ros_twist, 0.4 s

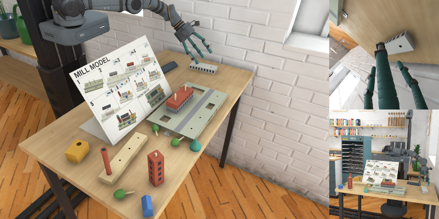R 592 413 78, 70 9 -71, -70 -9 -71, 88. Base. Camera 1066 -731 650, -43 67 -61, 84 54 0

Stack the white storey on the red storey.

twist: {linear: {x: 0.014, y: 0.005, z: -0.043}, angular: {x: 0.00, y: 0.00, z: -0.05}}
gripper: {position: 0.077}
cmd_vel: {linear: {x: 0.000, y: 0.000}, angular: {z: 0.000}}
